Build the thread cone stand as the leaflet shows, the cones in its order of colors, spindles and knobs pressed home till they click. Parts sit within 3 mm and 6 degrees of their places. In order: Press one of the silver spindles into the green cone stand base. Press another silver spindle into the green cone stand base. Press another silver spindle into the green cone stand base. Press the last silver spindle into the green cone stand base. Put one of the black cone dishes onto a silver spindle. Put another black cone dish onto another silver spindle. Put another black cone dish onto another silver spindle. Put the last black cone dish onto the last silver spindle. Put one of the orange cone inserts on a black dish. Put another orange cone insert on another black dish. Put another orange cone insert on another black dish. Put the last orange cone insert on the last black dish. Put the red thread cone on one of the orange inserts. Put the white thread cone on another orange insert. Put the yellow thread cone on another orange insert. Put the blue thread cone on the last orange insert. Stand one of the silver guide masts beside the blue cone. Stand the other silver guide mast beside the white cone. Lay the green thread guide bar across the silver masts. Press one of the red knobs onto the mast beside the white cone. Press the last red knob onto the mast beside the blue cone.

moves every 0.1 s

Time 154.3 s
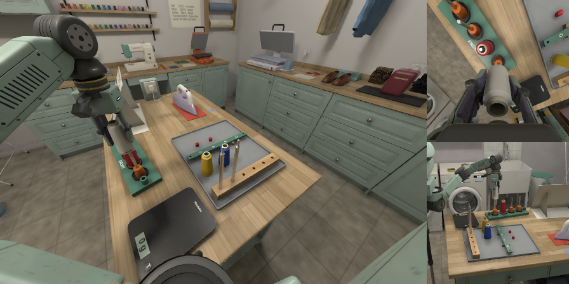C540 R428567337500600500600500505043e408546259 E476540

R501528501e499499489
R500538500e496506487
R500541500e493514491
R500543500e492521494
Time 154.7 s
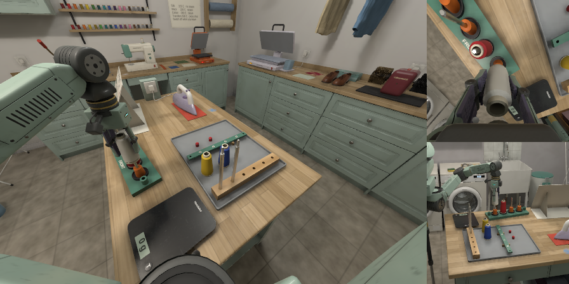C540 R428581337500600500600500505043e406549255 E476540

R500541500
R500535499
R500527500
R500514500
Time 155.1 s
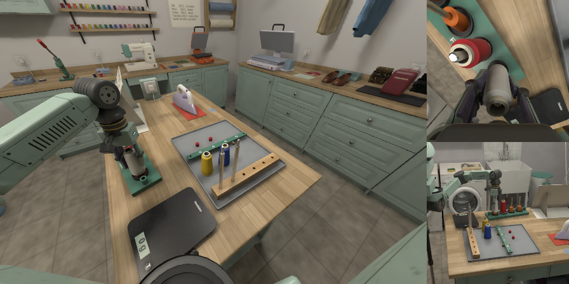C540 R428595337500600500600500505043e404556253 E476540

R501505500
hold
hold
R499500500
R499501500
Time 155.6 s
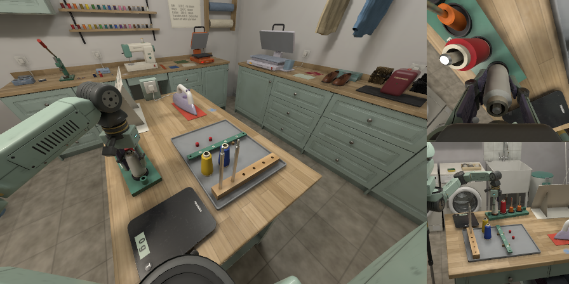C540 R429597337500600500600500505043e404557253 E476540

R499503499
R500503500
R500504500
R500504500
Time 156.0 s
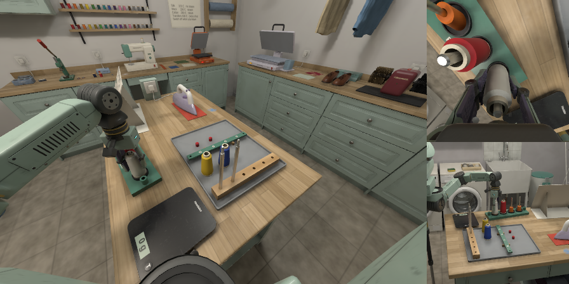C540 R428598337500600500600500505043e403558253 E476540

R500504500
R500503500
hold
hold
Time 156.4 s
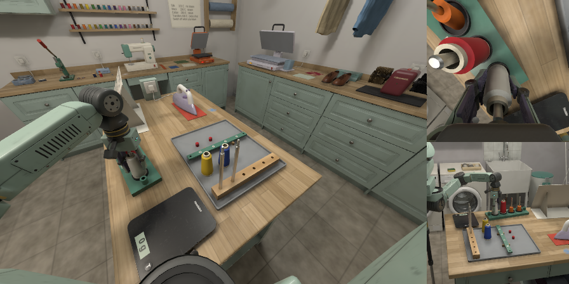C540 R428599337500600500600500505043e403559253 E476540

hold
R500500500500500500513
hold
hold
hold
